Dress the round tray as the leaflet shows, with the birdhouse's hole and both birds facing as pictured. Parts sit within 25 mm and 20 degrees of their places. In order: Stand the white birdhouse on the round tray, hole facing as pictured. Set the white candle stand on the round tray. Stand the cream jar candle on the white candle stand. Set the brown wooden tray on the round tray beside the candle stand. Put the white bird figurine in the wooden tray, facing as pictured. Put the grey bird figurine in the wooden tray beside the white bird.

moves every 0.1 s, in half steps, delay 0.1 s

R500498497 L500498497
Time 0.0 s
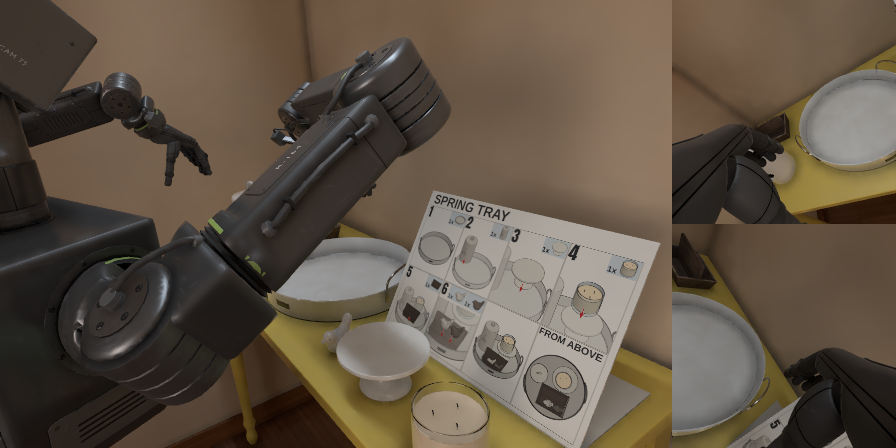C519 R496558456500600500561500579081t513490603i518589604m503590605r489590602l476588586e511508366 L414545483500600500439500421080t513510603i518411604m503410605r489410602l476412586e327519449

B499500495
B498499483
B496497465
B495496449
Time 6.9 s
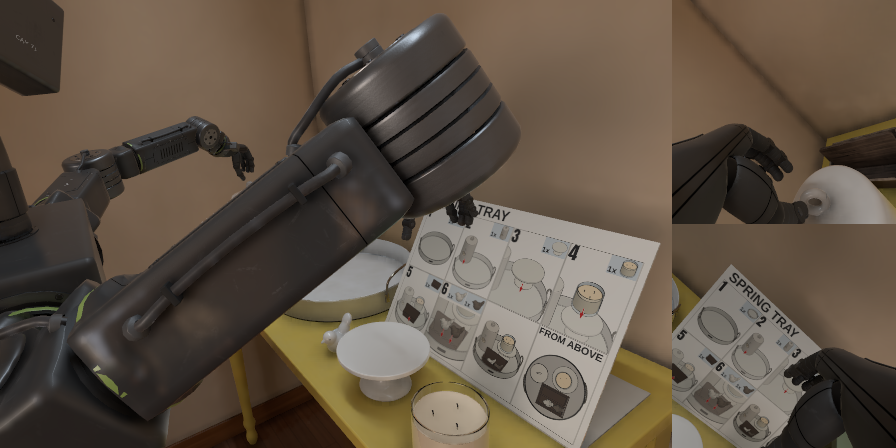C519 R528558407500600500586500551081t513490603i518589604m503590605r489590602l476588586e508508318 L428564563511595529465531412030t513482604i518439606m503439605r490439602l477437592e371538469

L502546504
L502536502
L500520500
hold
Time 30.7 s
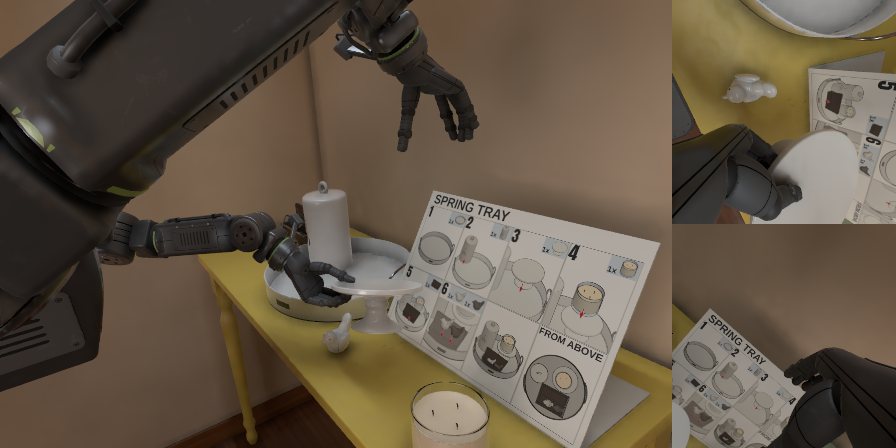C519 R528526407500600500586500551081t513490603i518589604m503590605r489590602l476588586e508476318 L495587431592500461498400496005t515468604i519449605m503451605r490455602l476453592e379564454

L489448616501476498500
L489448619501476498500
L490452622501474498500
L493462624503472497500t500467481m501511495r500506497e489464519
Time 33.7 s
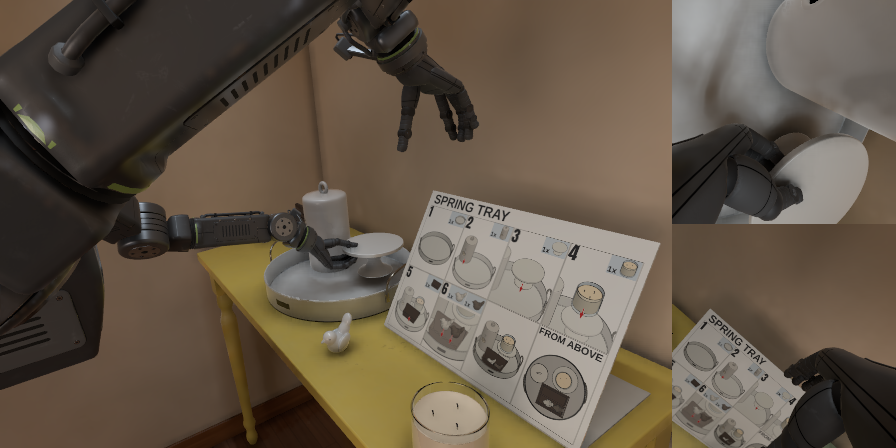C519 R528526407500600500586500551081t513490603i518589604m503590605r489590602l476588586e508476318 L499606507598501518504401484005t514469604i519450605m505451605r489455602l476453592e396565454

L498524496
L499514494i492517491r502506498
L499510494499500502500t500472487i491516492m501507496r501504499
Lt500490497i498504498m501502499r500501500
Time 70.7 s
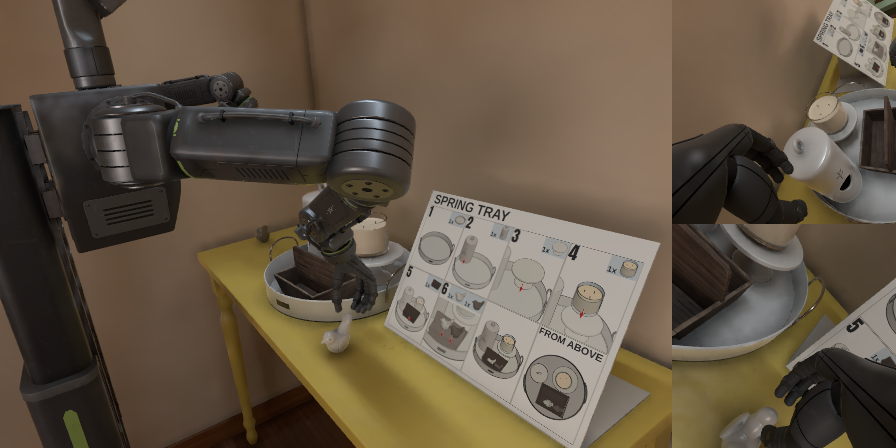C519 R492610442475595482578531554028t512519604i518559605m503560605r490560602l477562592e505523374 L452546542500600500400500509026t513480605i518442605m503441605r489441602l477439592e355508558

R492520494
hold
hold
R498500499t500502500i500498500m500498500r500498500l500498500
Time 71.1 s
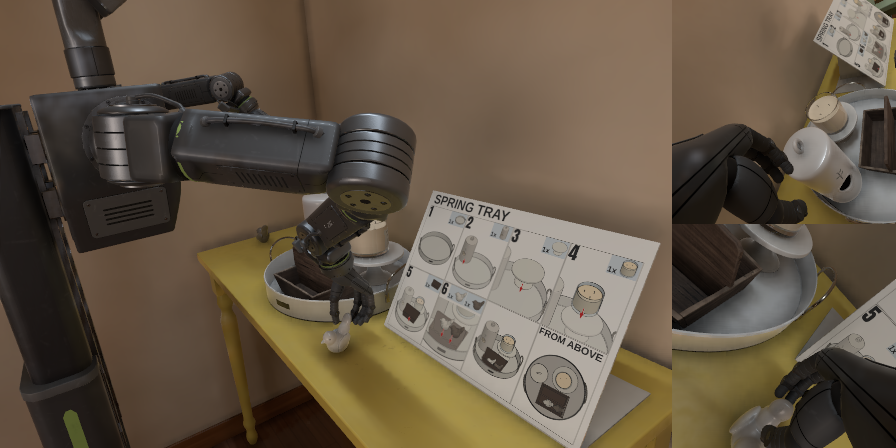C519 R491615441475595482578531554028t512519604i518559605m503560605r490560602l477562592e504526375 L452546542500600500400500509026t513480605i518442605m503441605r489441602l477439592e355508558

Rt500504500i500496500m500495500r500495500l500496500
hold
Rt500504500i500496500m500495500r500496500l500495500
Ri500496500m500495500r500495500l500494500
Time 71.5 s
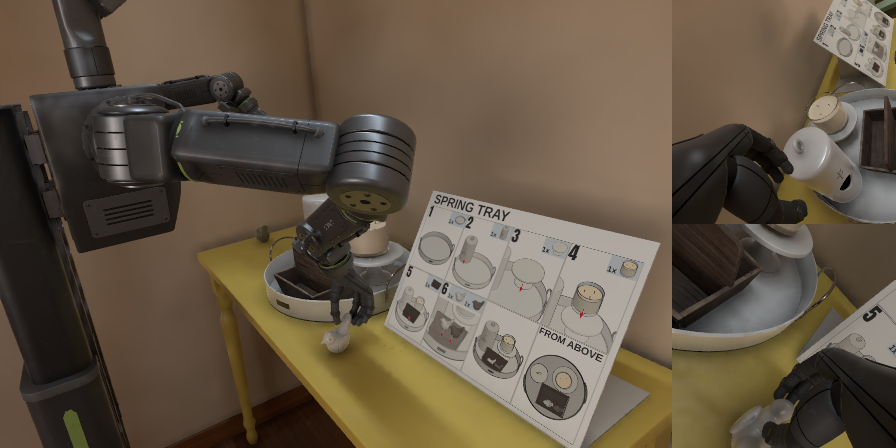C519 R491615441475595482578531554020t512523604i518555605m503555605r490555602l476558592e504526375 L452546542500600500400500509026t513480605i518442605m503441605r489441602l477439592e355508558

Rt500503500i500496500m500495500l500494500
Rt500503500i500496500m500495500r500495500l501494500
Rt500503500i500496500m500495500r500495500l501494500
Rt500503500i500496500m500495500r500495500l500494500
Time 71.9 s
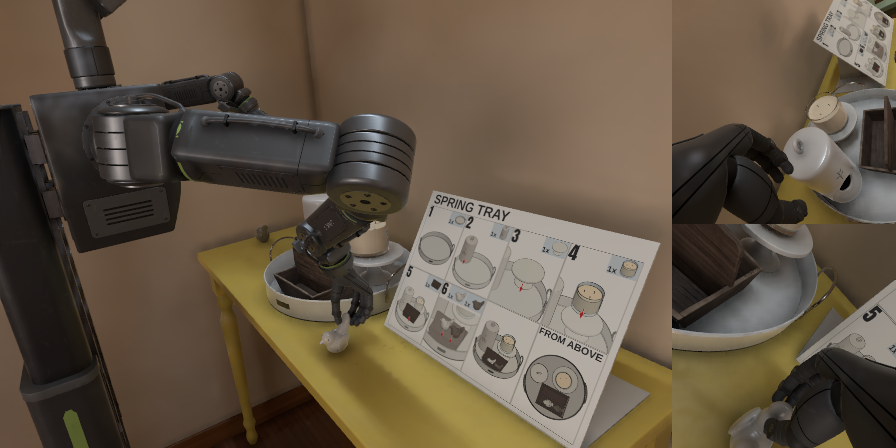C519 R491615441475595482578531554012t513525604i518550605m503549605r490550602l477550592e504526375 L452546542500600500400500509026t513480605i518442605m503441605r489441602l477439592e355508558

Rt500499500i500495500m500500499r500495500l500494499
Ri500495500m500501499r500495500
Rr500496500
Rt501507499i500499499m500497500l500499500
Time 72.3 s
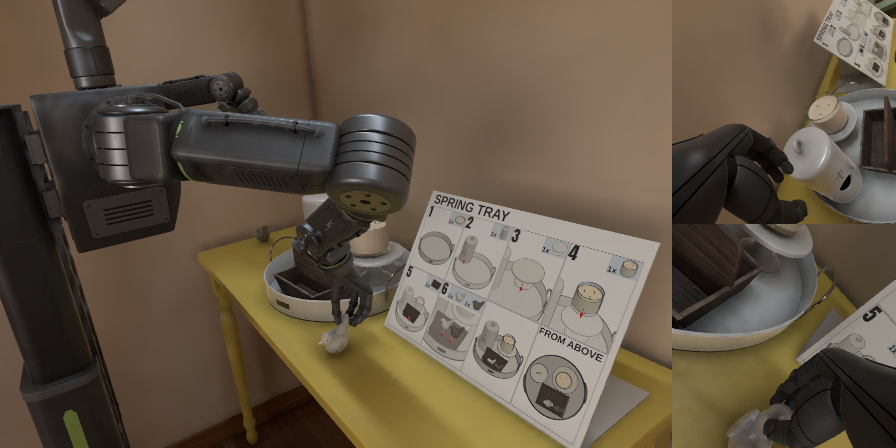C519 R491615442475595482578531554011t512524604i518546606m503549605r490544602l477544591e504526375 L452546542500600500400500509026t513480605i518442605m503441605r489441602l477439592e355508558

Rt501511497i500498498m500496499
R498496499t501509498i500499499m500496500
R498484499i499497499r500499500
R498466499t500508498i499495498
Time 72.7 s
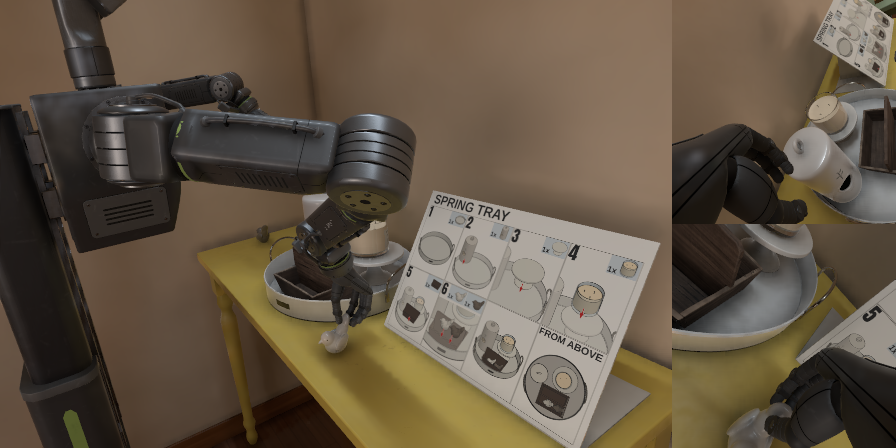C519 R491614441475595482578531554008t513527604i518548605m503548606r490542602l477544592e504526374 L452546542500600500400500509026t513480605i518442605m503441605r489441602l477439592e355508558

R498446499t500509498i499494498m501495498
R500434497
R500436497t500510497i500494498m501495497r500499500l500499500
R498450499t500511496m500494497
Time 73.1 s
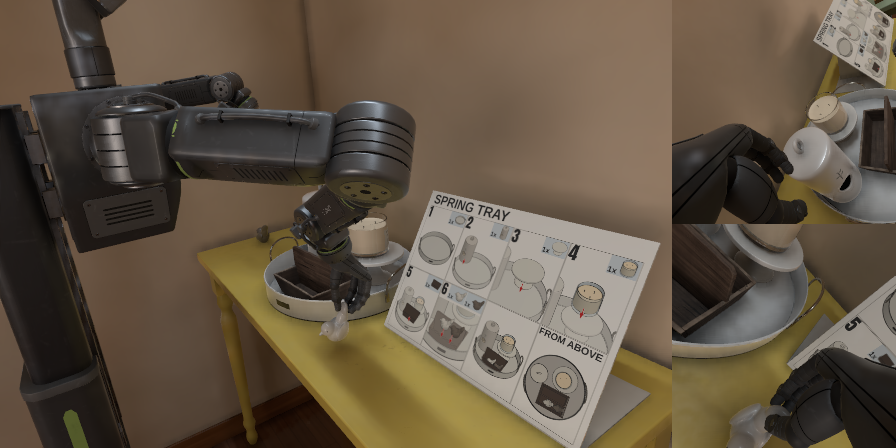C519 R491605441475595482578530554006t513528604i517547605m504547606r490542602l477544592e504521372 L452546542500600500400500509026t513480605i518442605m503441605r489441602l477439592e355508558

R498470499t500513495i500493497
R498484499
Rt500513496
Rm501493497
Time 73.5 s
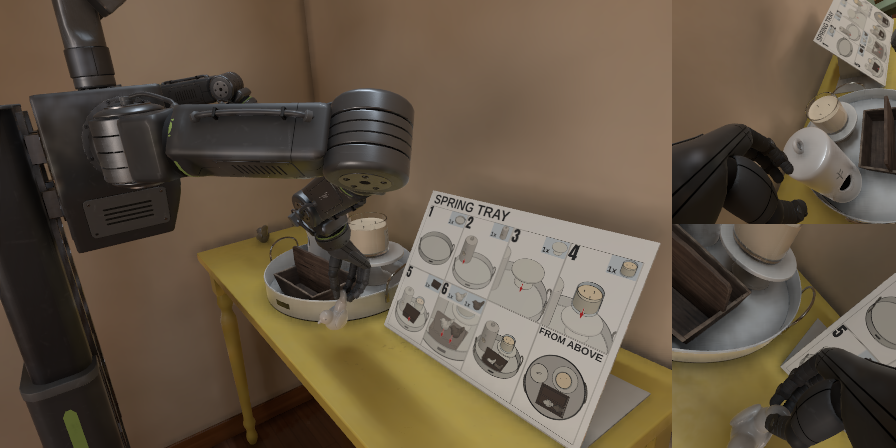C519 R491601441475595482578531554005t513529604i518546605m503547605r490541602l477543592e504519371 L452546542500600500400500509026t513480605i518442605m503441605r489441602l477439592e355508558

hold
hold
R493496505502506501500
R487492510502514501500
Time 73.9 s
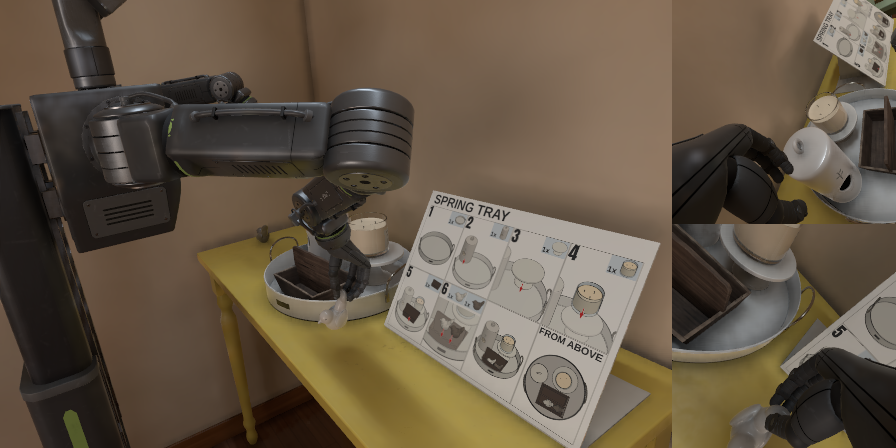C519 R491601442475595482578531554006t513529604i518546605m504547606r490541602l477543592e504519371 L452546542500600500400500509026t513480605i518442605m503441605r489441602l477439592e355508558

R476486519502524504500
R469482529502532504500
R462478536502538504500e514498558
R460478542503542505500e514492571
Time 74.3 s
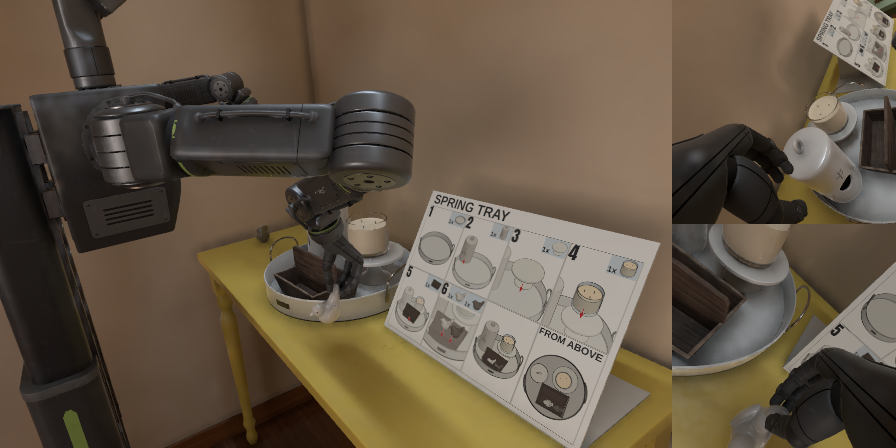C519 R486598446470595488585532541006t513529604i518546605m504547606r490541602l477543592e506520376 L452546542500600500400500508026t513480605i518442605m503441605r489441602l477439592e355508558

R459480547502544507500e514486581
R461484548502546507500e511480587
R464486550502546507500e508480592
R467488550503546505500e502476589
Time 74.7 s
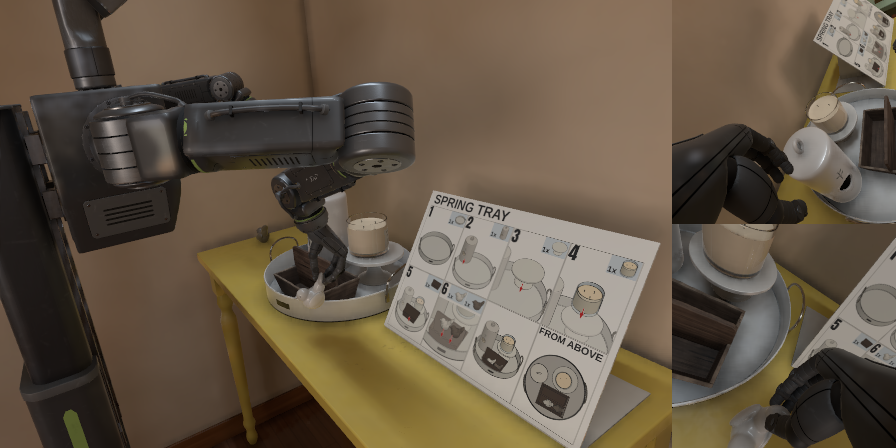C519 R480596455465594497592535518005t513529604i518546605m504547606r490541602l477543592e508517390 L452546542500600500400500509026t513480605i518442605m503441605r489441602l477439592e355508558

R467492553503546505500e498474591
R470494553503546505500e492474592
R473498555502548507500e489480586
R474498557502548507500i499494498m500492496e484480585
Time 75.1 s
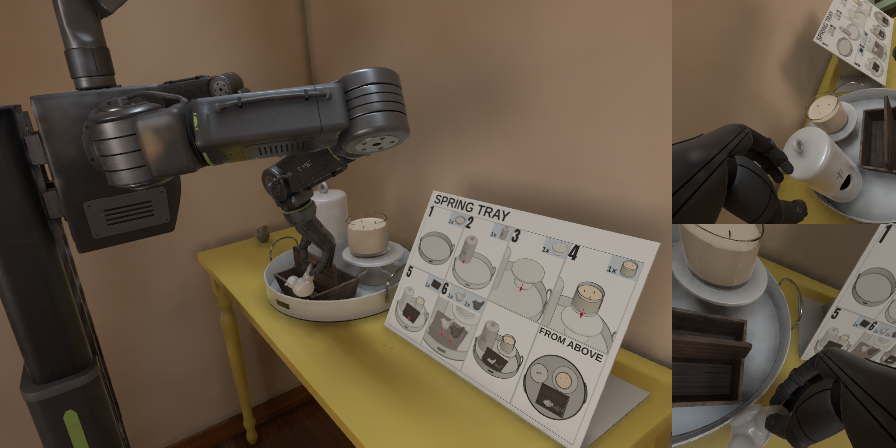C519 R475595463463593507593537497006t513529604i518546605m504547606r490541602l477543592e507514402 L452546542500600500400500508026t513480605i518442605m503441605r489441602l477439592e355508558

R475502559502546507500e481484583
R476504561503546505500e479484579
R479508560503546505500e474488579
R480508562503546505500e477502566
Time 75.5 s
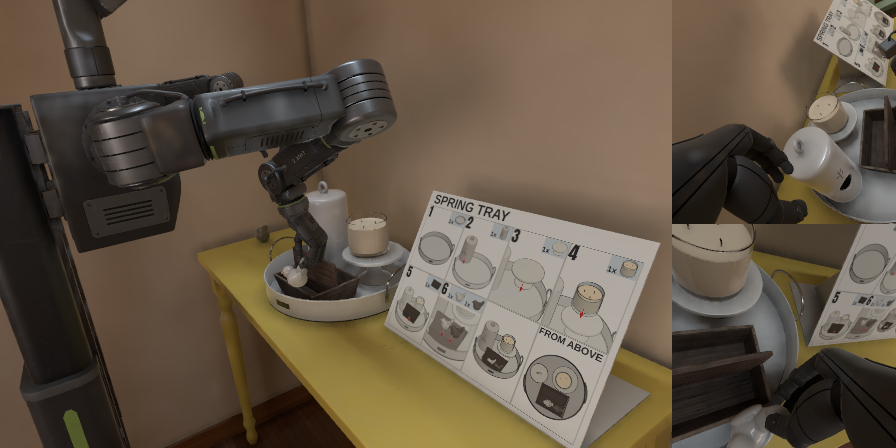C519 R471595475464591520586541470005t513529604i518546605m503547606r490541602l477543592e503511419 L452546542500600500400500508026t513480605i518442605m503441605r489441602l477439592e355508558

R480508562503546505500e477516559
R480510562503546505500e478524552
R481508557503542505500e474512554 Le500494500
R484508551503538505500e472500552
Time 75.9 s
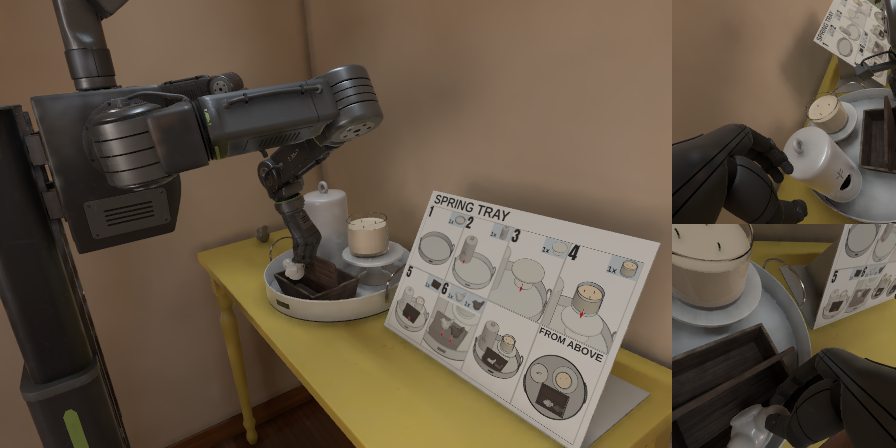C519 R468597486467590530574544449005t513529604i518546605m503547606r490541602l477543592e499513429 L452547542500600500400500508026t513480605i518442605m503441605r489441602l477439592e355508558

R487504538505530504500e478494539
R491504526503522503500
R494502513
Rt499508498i499496499m501493496
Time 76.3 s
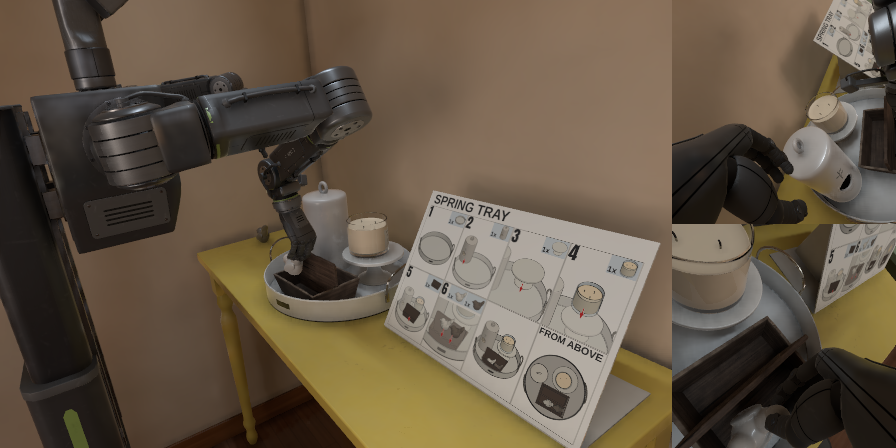C519 R466598492470589536565546439005t513529604i518546605m503547606r490541602l477543592e496513434 L452546542500600500400500509026t513480605i518442605m503441605r489441602l477439592e355507558

hold
hold
R501514496503504505500i500497499
R502532494506506508500
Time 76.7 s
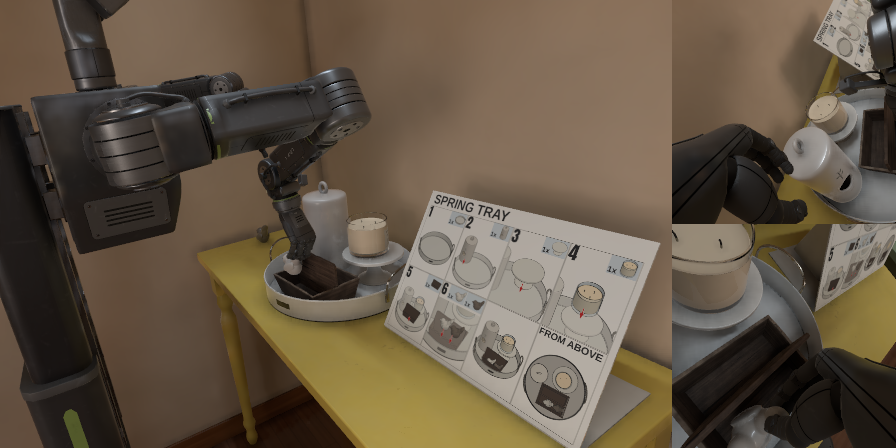C519 R466599492470588536564547439006t513527605i517546605m504546605r490541602l477543592e496513434 L452546542500600500400500509026t513480605i518442605m503441605r489441602l477439592e355507558

R505546494508506509500
R506548492506504508500
R506544492t500511496
R506540492t500513496i500496499
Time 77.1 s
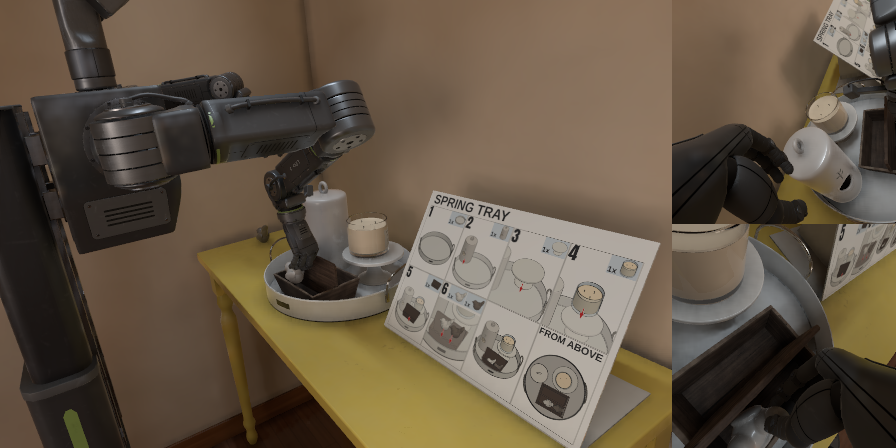C519 R467606492467585540560552439006t513527605i518546605m504547605r490541602l477543592e497519432 L452546542500600500400500509026t513480605i518442605m503441605r489441602l477439592e355507558

R505534494t500510497i500498499
R504532493i500497499e501532493
R502520494t499509497
R502510494t499507498i500498499m500495498
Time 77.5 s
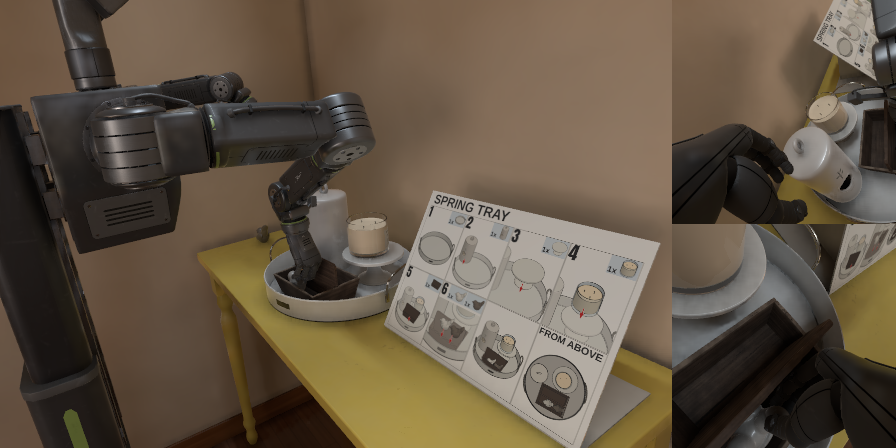C519 R468611491467585540560552439006t513528604i518546605m504547605r490541602l477543592e497522432 L452546542500600500400500509026t513480605i518442605m503441605r489441602l477439592e355507558

Rt500502499i500499499m500498499
Rt500499500i500501500m500501500r500501500l500501500
Rt500499500i500502500m500502500r500502500l500502500
Rt500499500i500503500m500502500r500503500l500503500
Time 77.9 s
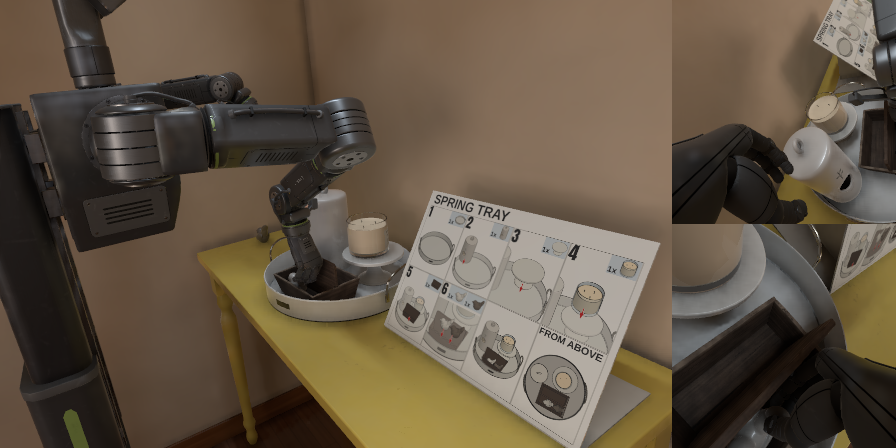C519 R468612491467585540560552439009t513526605i518547605m504548605r490542602l477544591e498524431 L452546542500600500400500509026t513480605i518442605m503441605r489441602l477439592e355507558

Rt500498500i500503500m500503500r500503500l500503500
Rt500494500i500507500m500506500r500507500l499507500
Rt500496500i500507500m500506500r500509500l500511500
hold
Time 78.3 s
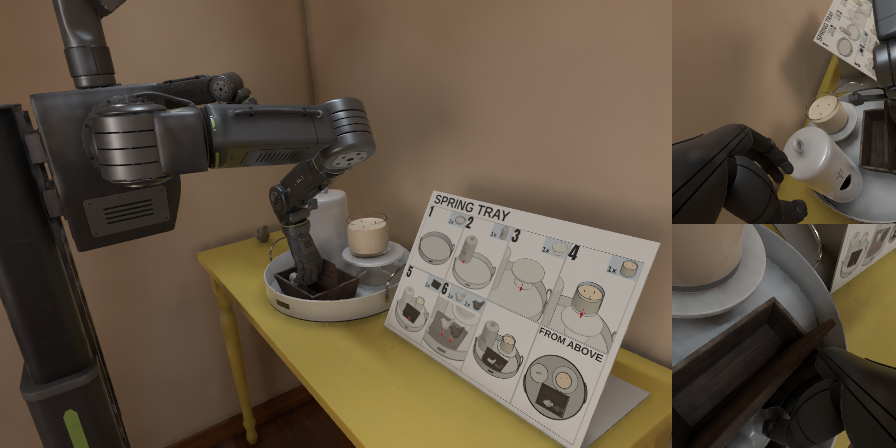C519 R468612491467585540560552439019t513522605i518553605m504553605r490548602l476551592e498524431 L452546542500600500400500509026t513480605i518442605m503441605r489441602l477439592e355507558

Rt500501500r500508500l501507500
hold
hold
R502478494 L500510510506506499500t500501500i500499500m500499500r500499500l500499500
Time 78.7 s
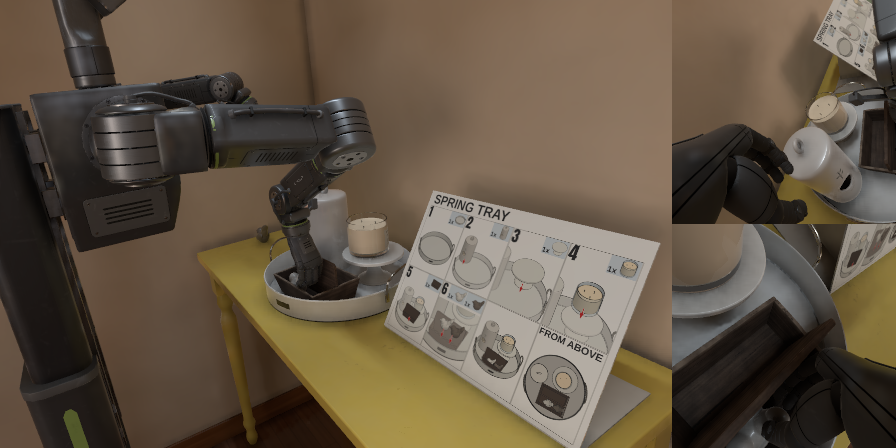C519 R468612491467585540560552439020t513523605i518556605m504555605r490555602l477557592e498524431 L452546542500600500400500509026t513480605i518442605m503441605r489441602l477439592e355507558

R507456488 L501522527511512499500
R513424475 L504542552520520498500
R521404458 L504556571527526496500
R533406429 L504568586532532495500
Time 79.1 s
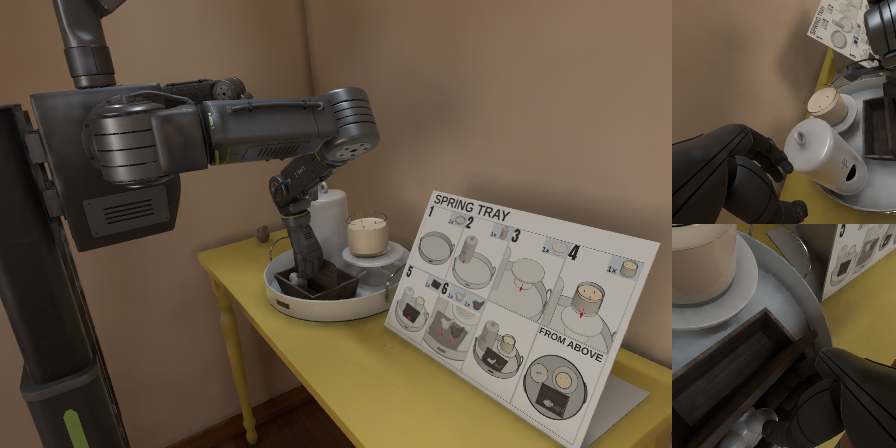C519 R470602488467585541560552439020t513523605i518556605m504555605r490556602l477557592e500517427 L452552549502600508402500518028t513481604i518441605m503441605r489440602l477438592e355508558

R544424402 L505574592535534495500
R552450380 L503576593536536494500
R558470369t500497500i500503500m499503500r500503500l500503500e525462365 L503576593536536494500
R559484365t500492500i500508500m499509500r500508500l500509500 L496576590536536494500
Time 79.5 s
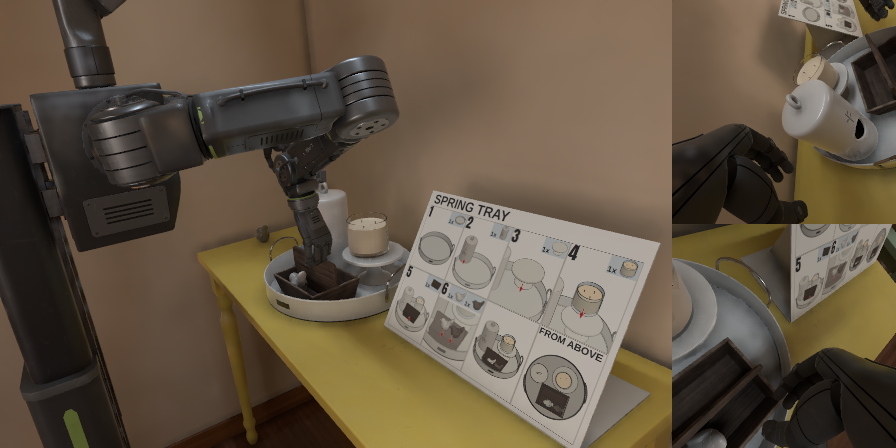C519 R478592471467585541560552439021t513523605i518556605m504556605r490557602l477558592e506509407 L453565566508596526407498537028t513481604i518441605m503441605r489440602l477438592e356511559

R560492363t500486500i500513500m500514500r500511500l500513500 L488578584538536495500e506522505
R560496363t500483500i500517500m500516500r500513501l500514500 L477580575538536495500e496528502
R560498363t500481500i500518500m500518500r500515501l500514498 L467582566538536495500
R559498362t500481499i500515500m500518500r500520500l500513496 L454584556536536494500
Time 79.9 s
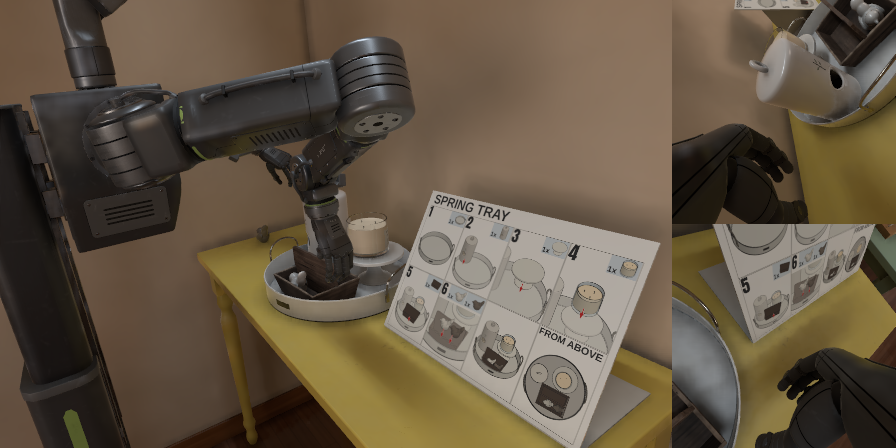C519 R487591451467585541560553439050t513508605i518571605m503571605r490569603l477572592e507506388 L452576578517590541415492553028t513481604i518441605m503441605r489440602l477438592e356514559

R560498363t500484498i500514499m500516500r500519499l500512495 L443586547536536494500
R558498366e438528343 L430588538535536495500
R553500375m500505500 L421590531535536495500
R543500398i500502500l500502499 L416588524535534495500
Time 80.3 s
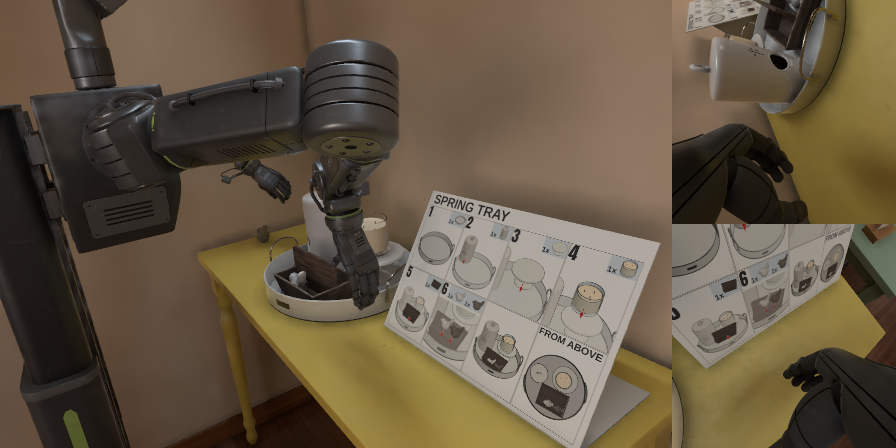C519 R498590427467585541560553439081t513490603i518588604m503589605r489590602l477586587e497509355 L441592587531578554429481568028t513481604i518441605m503441605r489440602l477438592e351519557

R532500423l500502499 L417582520534532497500
R520500454 L432568517528526497500
L450550513521520499500
L471528507513512497500
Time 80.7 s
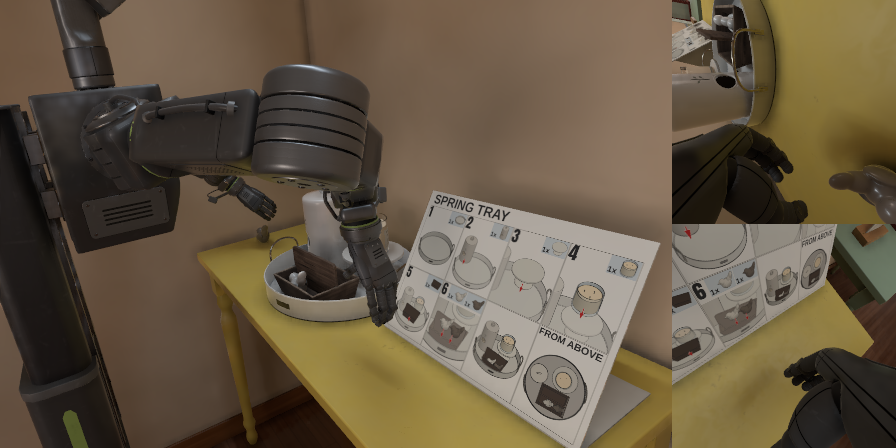C519 R502590417467585541560552439081t513489603i518589604m503589605r489590602l476588586e490512345 L430604591542568560440471575028t513481604i518441605m503441605r489440602l477438592e347521556

hold
hold
hold
hold
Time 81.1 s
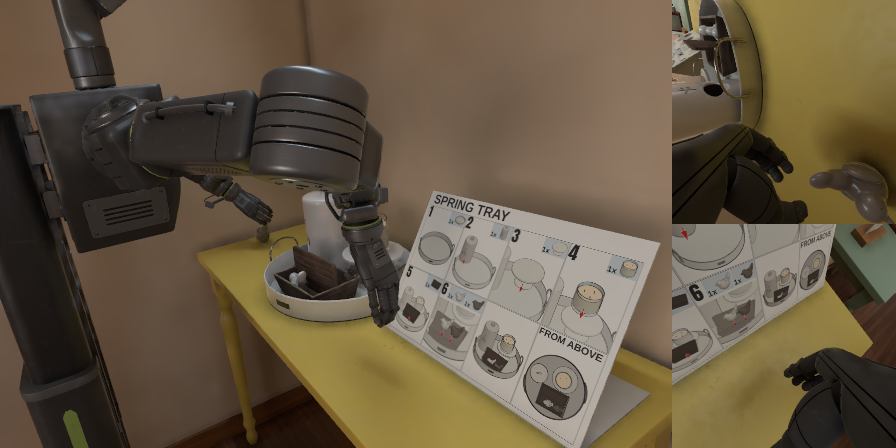C519 R503590417467585540560552439081t513489603i518589604m503589605r489590602l476588586e490512345 L428606591544566561442470575028t513481604i518441605m503441605r489440602l477438592e347521555

R498500499
hold
hold
R498500499
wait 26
L497510503500502500500
L495522506
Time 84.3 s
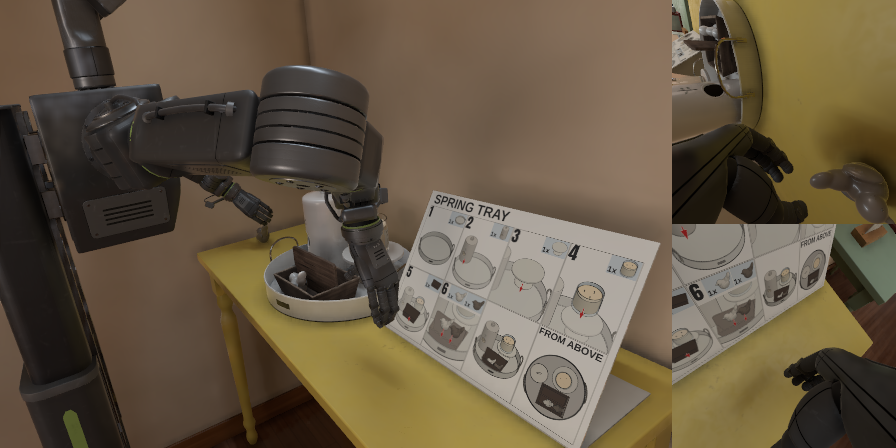C519 R502591417467585540560552439081t513489603i518589604m503589605r489590602l476588586e490512345 L428606591544566561442470575028t513481604i518441605m503441605r489440602l477438592e347521555

L493538512
R500500500 L491544514502502501500
L493544512e522528505
L492534509
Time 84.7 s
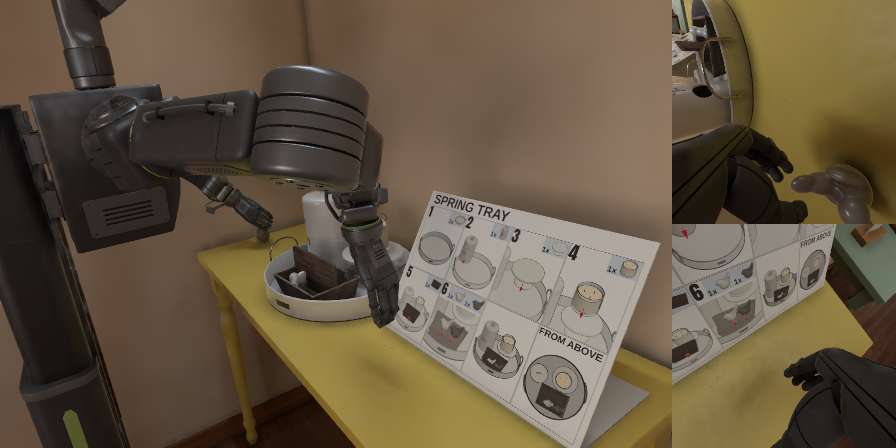C519 R503591418467585540560552439081t513489603i518589604m503589605r489590602l476588586e490512345 L427613594545566560443469576028t513481604i518441605m503441605r489440602l477438592e351524557

L493520505e501528496
Le492522494
L496502499
Lt500497500i500502500m500502500r500503500l500503500
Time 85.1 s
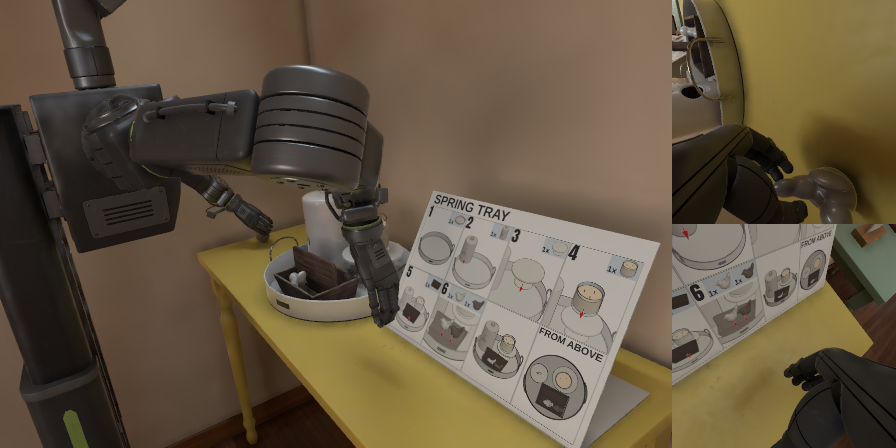C519 R503591418467585540560552439081t513489603i518589604m503589605r489590602l476588586e490512345 L427616594545566560443469576028t513481604i518441605m503441605r489440602l477438592e351527556

Lt500495500i500504500m500504500r500505500l500505500
Lt500495500m500504500r500505500l500505500
Lt500495500i500504500m500504500r500505500l500505500
Lt500496500i500504500m500504500r500505500l500505500
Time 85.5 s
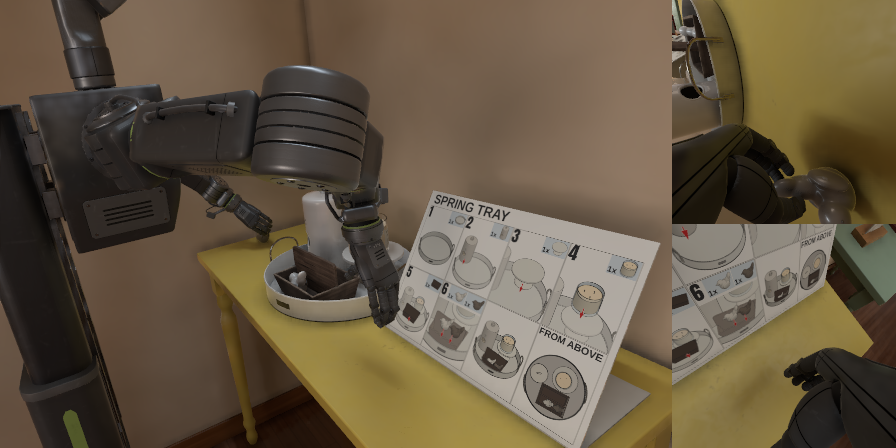C519 R503591418467585540560552439081t513489603i518589604m503589605r489590602l476588586e490512345 L427616594545566560443469576019t513476605i518445605m503445605r489445602l477444592e350528556

Lt500496500i500504500m500504500r500505500l500505500
Lt500496500i500504500m500504500r500505500l500505500
Lt500495500i500504500m500505500r500505500l500505500
Lt500501500i500503500m501500500r500505500l500505500
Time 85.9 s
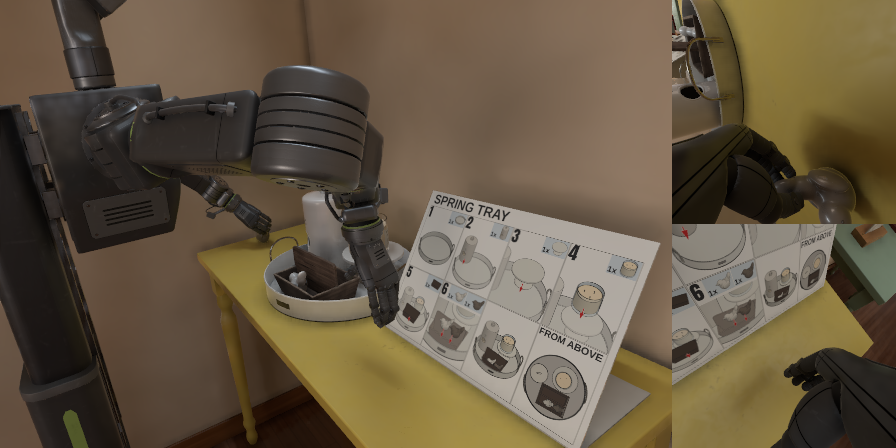C519 R503591418467585540560552439081t513489603i518589604m503589605r489590602l476588586e490512345 L427616594545566560443469576012t513473605i518448605m503448605r489450602l477449592e350528556

Lt500494498m501501499r500502500l500502500
Lt501488495i499504498m501502498
Lt502483494i499506497m500504498
L498496499t502485495
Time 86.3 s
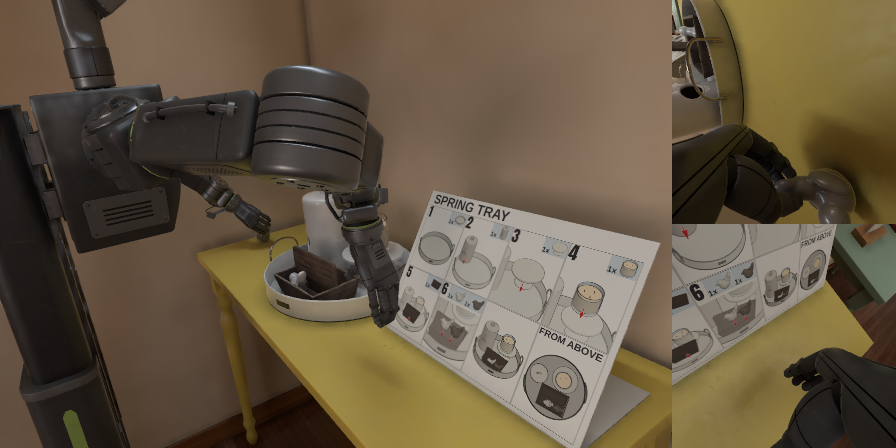C519 R503591418467585540560552439081t513489603i518589604m503589605r489590602l476588586e490512345 L427616594545566560443469576010t513471604i518448605m504448605r489453602l477452592e350528556

L500484497t502487496i500508498
L500466497m500505498
L500446497t501488496i500509497
L498432499
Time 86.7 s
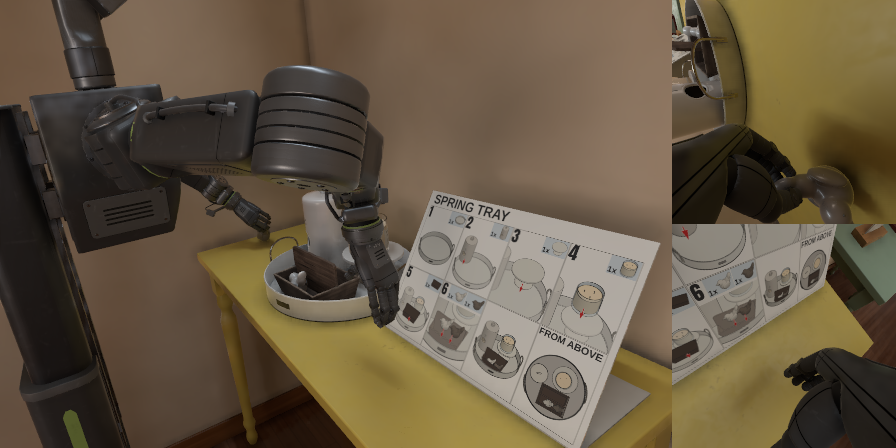C519 R503591418467585540560552439081t513489603i518589604m503589605r489590602l476588586e490512345 L427612594545566560443469576009t514470604i518448606m503448605r489453602l477452592e349525556

L498434499
L498448499
L498468499
hold
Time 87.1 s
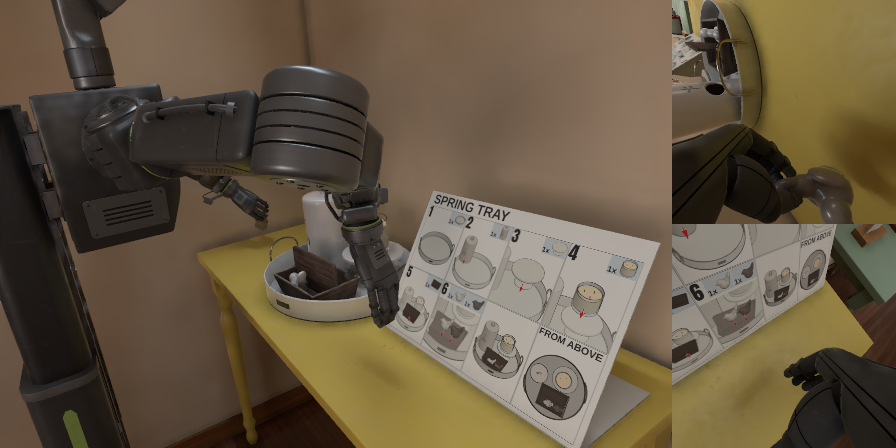C519 R503591417467585540560552439081t513489603i518589604m503589605r489590602l476588586e490512345 L426603594545566560443469576009t514470604i518448605m503448605r489453602l477452592e345521555

hold
hold
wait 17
Lt499488496
hold
